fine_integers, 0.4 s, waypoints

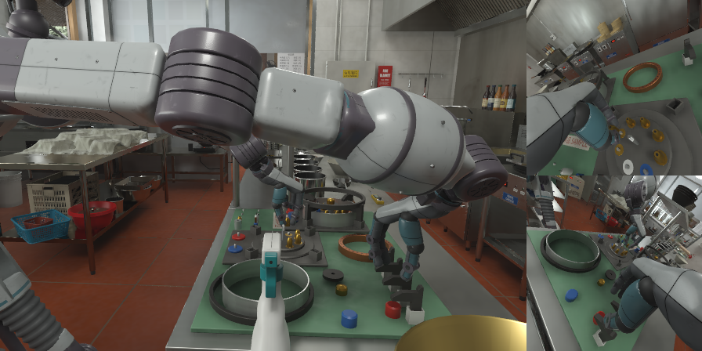R 854 -188 128, -1 2 -100, -38 92 2, 45, tips 21 25 154, 30 91 155, 6 91 155. L 698 192 90, 3 1 -100, -92 -39 -3, 1, tips 18 -42 153, 25 -71 155, 9 -56 78. Camera 530 -849 466, 8 97 -22, 100 -9 1
85392,-18750,12779,6134,-30768,-290,4503,2146,2546,15353,2972,9082,15477,593,9096,15485,69792,19200,8966,-26022,17152,-259,128,1761,-4171,15273,2481,-7066,15459,898,-5612,7759

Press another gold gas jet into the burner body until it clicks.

85336,-18731,12814,6125,-30774,-290,4549,2131,2470,15373,2970,9118,15492,592,9090,15489,69656,19346,9134,-26098,17205,-145,0,1807,-4725,15146,2558,-6514,15354,897,-5613,7861
